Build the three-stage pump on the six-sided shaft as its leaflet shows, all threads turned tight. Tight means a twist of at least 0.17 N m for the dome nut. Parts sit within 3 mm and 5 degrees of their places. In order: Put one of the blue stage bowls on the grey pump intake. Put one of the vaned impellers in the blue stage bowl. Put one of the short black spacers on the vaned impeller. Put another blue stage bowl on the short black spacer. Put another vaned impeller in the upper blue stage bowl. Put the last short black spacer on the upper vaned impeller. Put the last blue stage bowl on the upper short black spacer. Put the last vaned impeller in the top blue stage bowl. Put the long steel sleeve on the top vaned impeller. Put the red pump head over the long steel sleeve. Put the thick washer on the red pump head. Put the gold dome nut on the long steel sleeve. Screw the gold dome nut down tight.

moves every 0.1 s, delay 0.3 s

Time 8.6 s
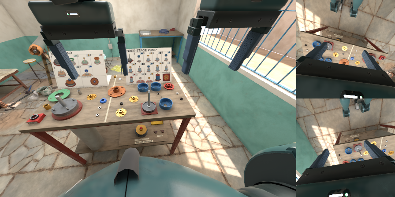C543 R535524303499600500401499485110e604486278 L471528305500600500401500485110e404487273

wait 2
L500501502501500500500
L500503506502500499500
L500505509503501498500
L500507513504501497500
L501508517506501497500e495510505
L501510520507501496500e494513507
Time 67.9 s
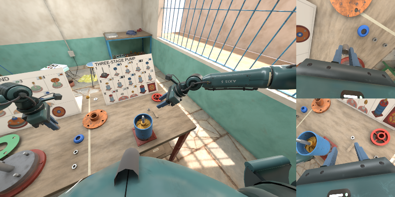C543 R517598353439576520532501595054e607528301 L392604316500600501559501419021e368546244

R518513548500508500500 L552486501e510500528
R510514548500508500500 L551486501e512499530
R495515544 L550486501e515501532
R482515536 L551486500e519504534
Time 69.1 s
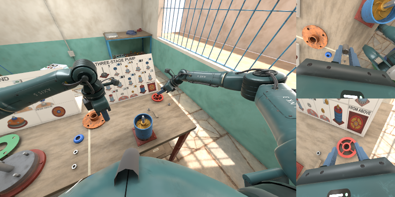C543 R520611391444577531549500587054e588542314 L460585316500600500559501419021e392544285

L549493501
L545498501
L533501500
L520502500
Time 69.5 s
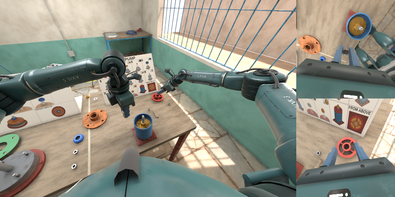C543 R520610391444577532549500587054e588542313 L482580316500600500559500419021e410537296

L509501500
hold
L500500500
hold
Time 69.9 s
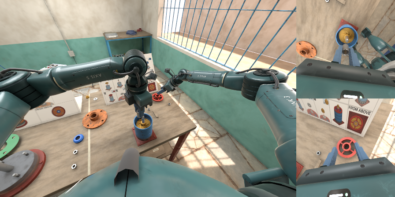C543 R520610391444577532549500587054e588542313 L492580316500600500559500419021e419537300

R500501500 L500501501
R497506501 L504502504
R494513503 L509505506
R491521504 L508510505
R489526504 L504514503
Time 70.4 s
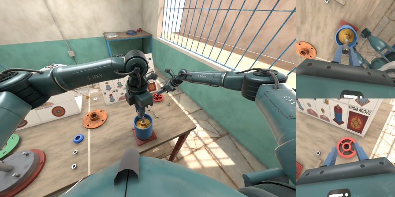C543 R519611391444577532549500587054e588542314 L493581317500600500559500419021e420537300

R491523504 L501515501
R496517503500500501472 L500516500
R499509501 L500519499
R500503500500500500500 L500521500
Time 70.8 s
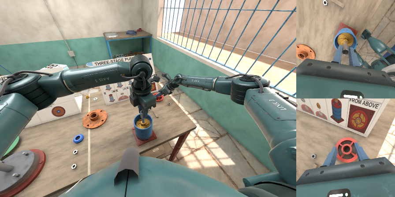C543 R515622393444577531549500587054e581549315 L495587318500600500559500419021e422540301

L499517500
L500511500500500500511
L500505500
L500502500
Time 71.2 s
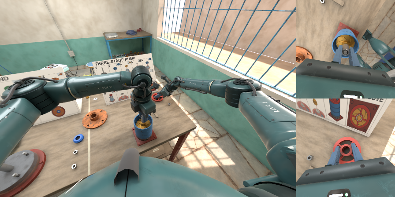C543 R515623393444576531549500587036e580551315 L495594318500600500559500419021e422544300

hold
hold
hold
R501492500 L497494498
R503484498 L492488495
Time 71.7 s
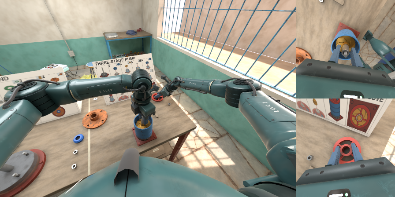C543 R515623393444576531549500587035e580551315 L495596318500600500559500419032e422544300

R514475492 L484478491
R527472484e535474488 L476473490500499499514
R538473479 L468483503502494497500
R542476476 L461499518504489495500
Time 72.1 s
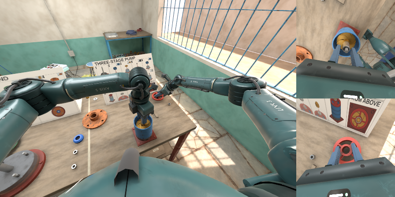C543 R519616390444577531549500587035e585547314 L490589315500600501559500419033e418542299

R543478473 L457510527505486494500
R538475471 L458512528506485494500
R518472466500499500500 L460511527507484494500
R495470463500497500500 L461510527508484494500
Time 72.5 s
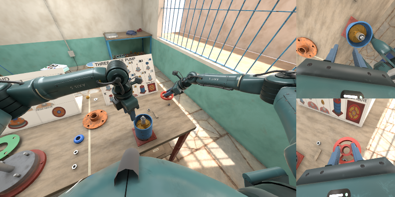C543 R535608381444577531549500587035e604539304 L475589322506600506569500428046e402542291

R474472465500497500500 L461510527509485495500
R463474470500497500500e498480500 L462511526509485495500
R457476472500496500500e490478507 L464510525508485496500
R456476472500496500500 L463510524508485496500
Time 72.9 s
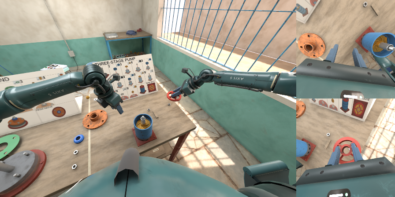C543 R535596366443577530546500589035e613532295 L458594334512597519584500446046e389546281

R457477472501496500500 L464510524509484497500
R458477472501496500500 L463510524510484498500
R459478470500496500500 L464510524510485498500
R460481467500496500500 L463510525509485498500
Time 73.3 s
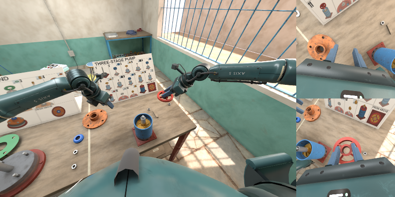C543 R517586354442577527541500591035e609522298 L442598345512593534595500467046e382549273

R465488461500496501500e482481508 L462510525509485499500
R471494456500497501500 L461510525510485499500
R478500454500497501500 L460512526510485500500
R484504456500497500500 L460512529510485501500
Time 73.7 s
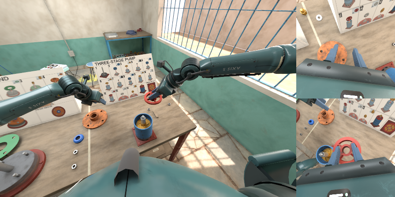C543 R500579339440577523535500594035e601514302 L426602356505587549599500490046e379551268

R489504467 L463512533509486501500
R493502479 L467514536508488501500
R497501490 L474514539505492501500
L482513538
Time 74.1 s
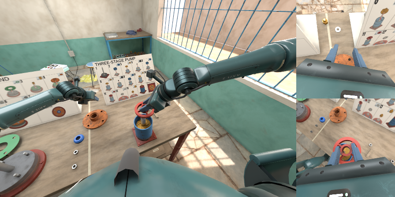C543 R492580321439577520532500595035e596511305 L409608369493579560599500512046e380556268

L491509530
L496506519
L499502509
hold
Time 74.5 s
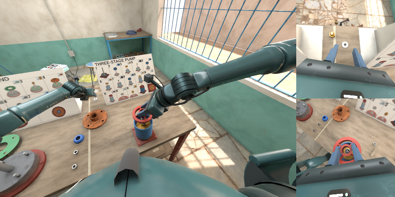C543 R491581318439577520532500595035e595512305 L400614384488577563598500519046e389559277

hold
hold
R500503500 L500506503
R500508499500499501500e499502501 L500513506
R500511499e498504502 L500522509
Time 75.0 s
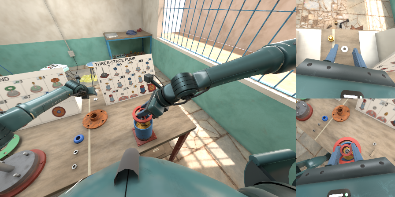C543 R491581318439577520532500595035e596512305 L400614386488577563598500519046e391559279

R500512499 L500526510
R501512500 L500523507
R501512500 L500516504500500500472
R500512500 L499508502
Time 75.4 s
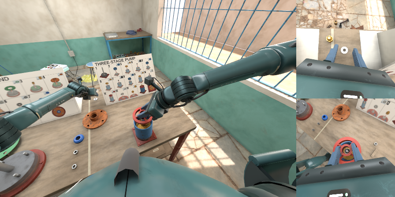C543 R491584318438576520531500595035e595514307 L399621389488577563598500519046e397563282

R500513500
R500511500 L500500500
R500510500501500500511
R500506500
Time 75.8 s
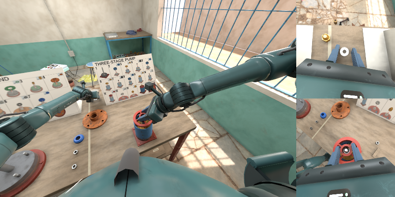C543 R491590318438576519531501595035e595519308 L399627391488577563598500519029e400564284

hold
hold
R501501500500500499500
hold
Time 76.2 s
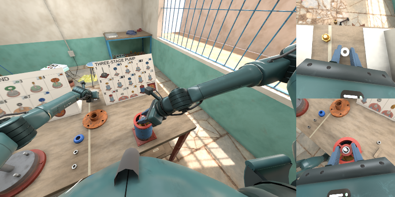C543 R491593318438576520530500595035e595522309 L399627391488577563598500519027e400564284

hold
hold
hold
hold
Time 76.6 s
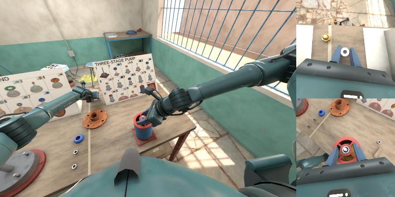C543 R491594318439576520531500595046e594522309 L399627391488577563598500519027e400564284

R502494499 L500493499
R506488499e506488493 L501485497
R516484500e515483486 L503476486e476487486
R527485502e525487478 L506472473
R537494506e539505471 L511471463
R545505510499500500500e543522466 L518474459500501500500
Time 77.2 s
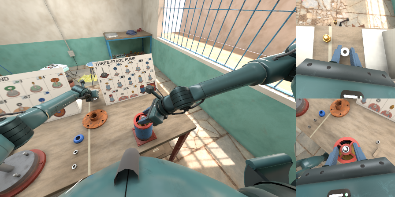C543 R493590318439577520530500595046e598517306 L400622390488577563598500519027e395561281

R548511513e541528463 L528478462500505500500
R548511514e536525461 L538481467499508500500
R545511512500499499500e528519464 L544484471499510500500
R540509511 L546484474500511499500
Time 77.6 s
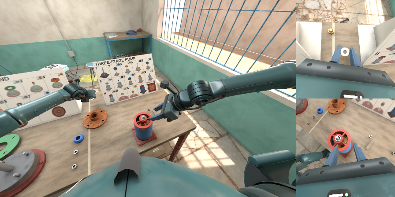C543 R510589321438576520531500595046e616524291 L406611374488576564598500518027e382557269

R528507508 L546484475500512499500
R517504505 L547485474499512500500
R508502503 L547485475499512500500
L547484475500512500500
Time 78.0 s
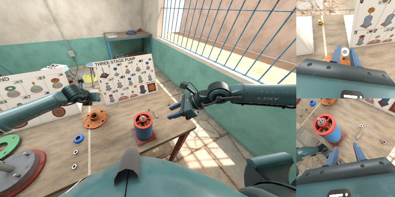C543 R529593327439576520531500595046e625531278 L424603362498576565600500503027e379555266

L546484475500513500500
L546484474500513500500e505495510
L546484474500512499500
L546485474499512499500
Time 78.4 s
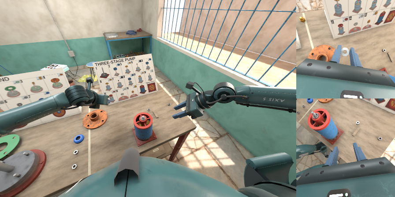C543 R532594328439576520531500595046e626531277 L445596350510576564599500485027e380555268

L546485475499512500500
L546484475500512500500
L546485474500512500500
L546488473500511500500e522497523
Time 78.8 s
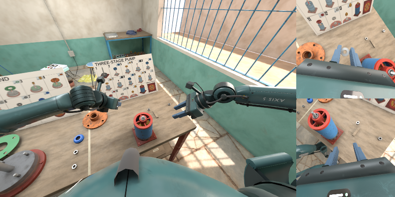C543 R532594328439577520531499595046e626531277 L465589339522577560594500466027e385553275

L544493473500510500500e525497523
L539498475500509500500
L528500481500506500500
L517502488500503500500
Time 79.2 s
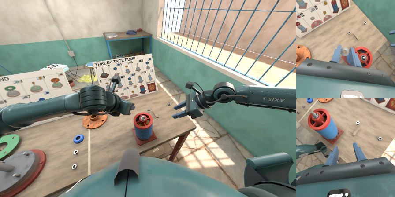C543 R532594328439577520531499595046e626531277 L485584327531577556587500451027e395552285

L508502494500502499500
hold
hold
hold
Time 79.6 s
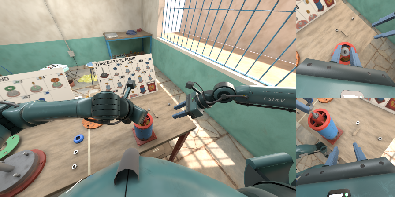C543 R532594328439577520531499595046e626531277 L496584320536577554583501444027e401554289

L501503501
L501507501
L501509500
L500509500
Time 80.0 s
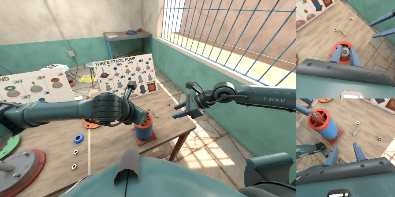C543 R532594328439577520531499595046e626531277 L496584319536576553583500444027e401554289

L500509500
L500508500
L500505500
hold
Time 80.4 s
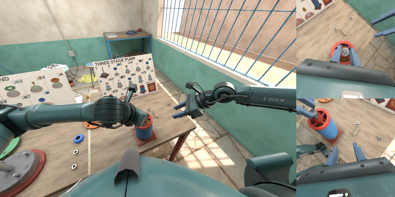C543 R532594328439577520531499595046e626531277 L496588320536576553583500444027e401556288

hold
L500501500499500500511
hold
hold
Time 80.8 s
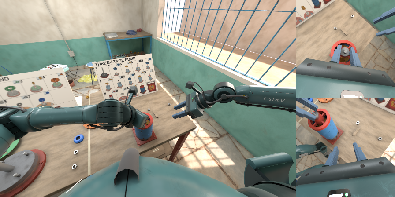C543 R532594328439577520531499595046e626531277 L496589320536576554583500444027e401557288

hold
L499496499
L498490497
L490484497501498500504
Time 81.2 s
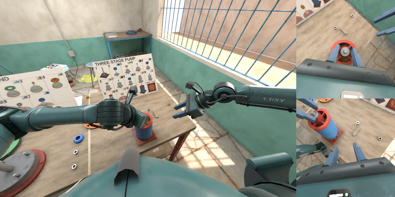C543 R532594328439577520531499595046e626531277 L496589320536577553583499444038e401557288

L479480499501495500500
L467483506500492500500
L456492514500488500500e471489479
L451498519501485500500
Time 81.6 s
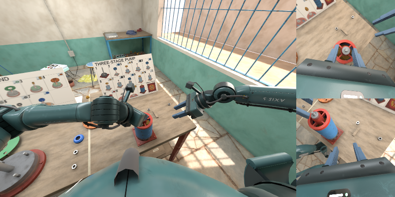C543 R532594328439576520531499595046e626531277 L491583319535576555585500447042e397554286

L449499520501483500500
L449499520501482500500
L449499520501482500500
L450500518501482500500
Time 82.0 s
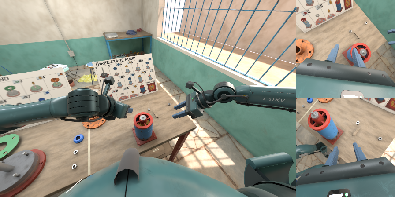C543 R532594328439577520531499595046e626531277 L471581326523576561594500466042e385551276

L451500517501482500500e485494480
L451500515501482500500e488493482
L452500513501482501500
L452501511501482501500
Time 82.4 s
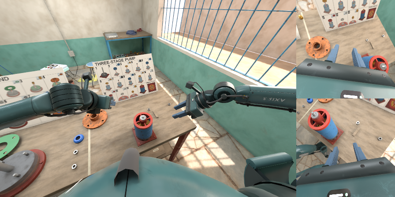C543 R532594328439576520531499595046e626531277 L446581335503575567600500495042e378549266

L452501510501482500500
L452500508501482500500
L452501506501481501500
L452502505501481501500
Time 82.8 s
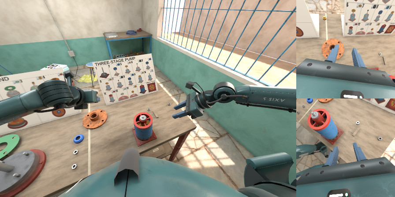C543 R532594328439577520531499595046e626531277 L428581339487574566598500519042e374548259

L451502503501482501500e495495489
L450501501501482501500
L449501500501482501500
L449503499501482500500
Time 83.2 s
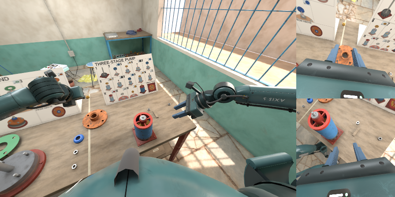C543 R532594328439576520531499595046e626531277 L407582342469573561589500546042e371547254

L447503498501482501500
L446502497501482501500
L446502496500483501500
L449503496500485501500
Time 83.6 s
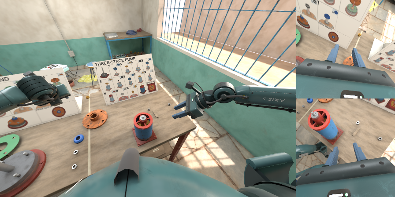C543 R532594328439577520531499595046e626531277 L381583341451572549571500571042e369546249

L452503497501486501500
L460502498501489501500e499496499
L473501498500493501500
L485499499500496500500
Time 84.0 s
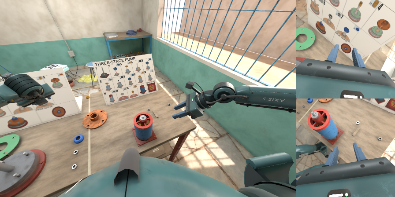C543 R532594328439577520531499595046e626531277 L361584340441571539555500583042e369546247

L495500500
hold
hold
hold
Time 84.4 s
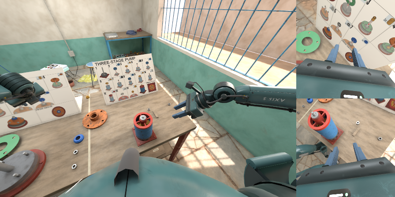C543 R532594328439577520531499595046e626531277 L353584340439571534549500587042e369545247

L500500500
B500500499
B500500490
B500500473
B500500456
B500500445
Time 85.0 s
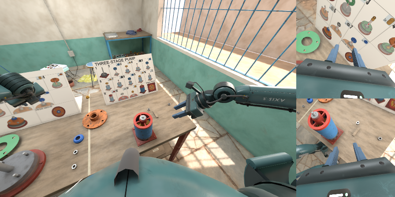C543 R532594328439577520531499595046e626531277 L353584340439571535549500587042e369545247

B500500441
B500500444
B500500454
B500500470
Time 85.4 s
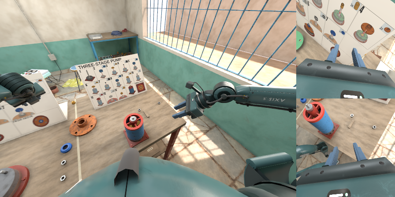C543 R532594328439576520531499595046e625531279 L353584340439571534549500587042e368545244

B500500488
hold
hold
hold
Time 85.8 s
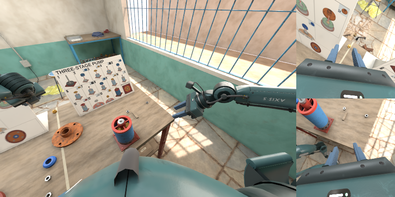C543 R531594328439576520531499595046e626531277 L353584340438571534549500587042e368545247

hold
L501506502
L503514505
L505526510
